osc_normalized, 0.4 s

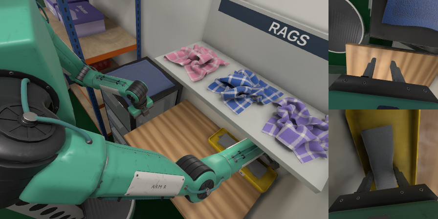R 779 -339 829, 19 4 -98, -96 -19 -20, 56. L 409 56 881, 17 4 -99, 97 19 17, 40. Base. Camera 188 -430 1575, 38 54 -76, 87 -48 9

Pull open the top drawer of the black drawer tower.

[-0.094, 0.005, 0.255, 0.006, -0.014, -0.035, -0.03, 0.000, 0.000, 0.000, 0.000, 0.000, 0.000, 0.28, 0.000, 0.000, 0.000]
